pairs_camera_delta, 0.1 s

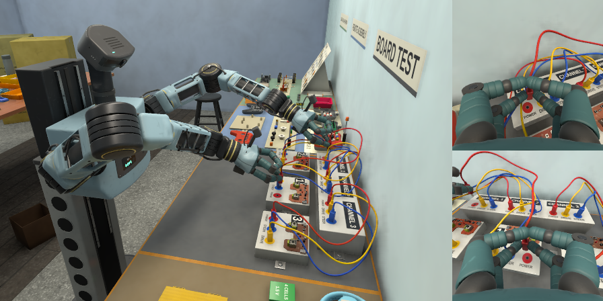R 153 58 879, 92 38 12, -6 42 -90, 0, tips 19 -4 109, 19 8 109, -19 7 128, -19 -16 131. L 336 -41 1022, 77 57 -28, -55 38 -74, 0, tips 19 4 109, 19 -8 109, -19 -7 127, -19 16 131. Base. Camera 539, -1 -90 -43

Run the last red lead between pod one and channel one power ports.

R: position x=-7 y=+13 z=+5 rotation rx=+0.3 ry=+0.8 rz=-0.7 thumb thumb_x=+0 thumb_y=+1 thumb_z=-2 index index_x=+0 index_y=-3 index_z=-2 middle middle_x=+0 middle_y=-13 middle_z=-8 ring ring_x=+0 ring_y=+14 ring_z=-6 | L: position x=-4 y=+10 z=+12 rotation rx=-2.4 ry=+0.7 rz=-1.3 grip=+1 thumb thumb_x=+0 thumb_y=-1 thumb_z=-1 index index_x=+0 index_y=+3 index_z=-1 middle middle_x=+0 middle_y=+13 middle_z=-7 ring ring_x=+0 ring_y=-14 ring_z=-6 | base forward=+0 left=+0 turn_left=+0.0
